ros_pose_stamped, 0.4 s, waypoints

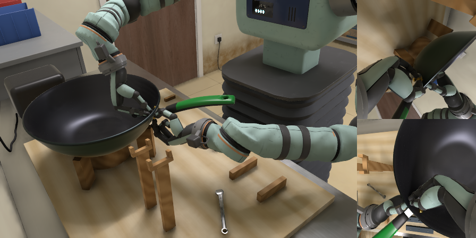R 507 -32 1018, -42 78 -46, 44 -27 -86, 0, tips 11 35 104, 18 40 105, 3 38 104. L 495 -24 1006, 17 -87 46, -14 45 88, 2, tips 15 -28 90, 16 -48 91, 5 -36 57. Base. Camera 831 484 1397, -52 -65 -56, -75 66 -7
right_pose: {position: {x: 0.5071, y: -0.0320, z: 1.0182}, orientation: {x: -0.796, y: -0.313, z: 0.059, w: 0.515}}
right_gripper: {position: 0.0000}
right_thumb: {thumb_x: 0.0109, thumb_y: 0.0354, thumb_z: 0.1039}
right_index: {index_x: 0.0183, index_y: 0.0399, index_z: 0.1048}
right_middle: {middle_x: 0.0033, middle_y: 0.0379, middle_z: 0.1041}
left_pose: {position: {x: 0.4951, y: -0.0237, z: 1.0058}, orientation: {x: 0.517, y: 0.036, z: 0.102, w: 0.849}}
left_gripper: {position: 0.0017}
left_thumb: {thumb_x: 0.0148, thumb_y: -0.0278, thumb_z: 0.0904}
left_index: {index_x: 0.0157, index_y: -0.0476, index_z: 0.0913}
left_middle: {middle_x: 0.0053, middle_y: -0.0364, middle_z: 0.0571}
base: {forward: 0.0000, left: 0.0000, turn_left: 0.000}

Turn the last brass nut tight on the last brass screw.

right_pose: {position: {x: 0.5070, y: -0.0311, z: 1.0171}, orientation: {x: -0.796, y: -0.313, z: 0.059, w: 0.515}}
right_gripper: {position: 0.0004}
right_thumb: {thumb_x: 0.0135, thumb_y: 0.0402, thumb_z: 0.1026}
right_index: {index_x: 0.0176, index_y: 0.0368, index_z: 0.1039}
right_middle: {middle_x: 0.0033, middle_y: 0.0383, middle_z: 0.1043}
left_pose: {position: {x: 0.4965, y: -0.0228, z: 1.0083}, orientation: {x: 0.416, y: 0.232, z: -0.139, w: 0.868}}
left_gripper: {position: 0.0086}
left_thumb: {thumb_x: 0.0148, thumb_y: -0.0227, thumb_z: 0.0904}
left_index: {index_x: 0.0147, index_y: -0.0516, index_z: 0.0913}
left_middle: {middle_x: 0.0052, middle_y: -0.0364, middle_z: 0.0568}
